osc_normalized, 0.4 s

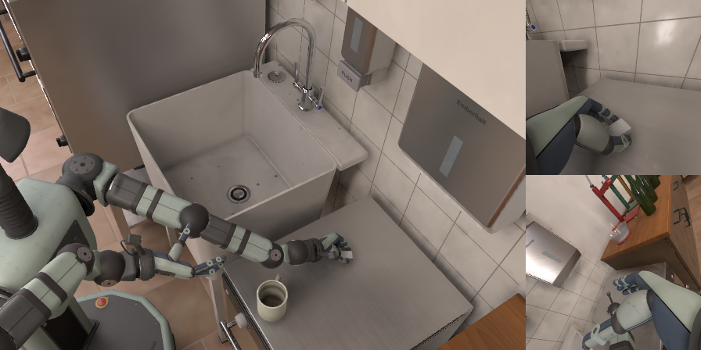R 452 58 1078, 42 91 0, 83 -39 -40, 81, tips 13 -10 103, 18 89 104, 3 90 105, -11 90 102. L 766 323 731, 73 -1 -69, -1 -100 -1, 16, tips 14 -21 105, 13 -62 106, 5 -37 63, -9 -33 55. Camera 697 -438 1941, -15 63 -76, 97 25 1

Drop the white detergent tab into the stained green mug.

[-0.001, 0.000, 0.000, 0.000, 0.000, 0.000, -1.00, 0.000, 0.000, 0.000, 0.000, 0.000, 0.000, 0.000, 0.000, 0.000, 0.000, 0.000, 0.000, -0.001, 0.000, 0.000, 0.000, 0.000, 0.000, 1.00, 0.003, -0.024, -0.010, 0.006, 0.040, -0.010, 0.000, 0.000, 0.000, 0.000, 0.000, 0.000]
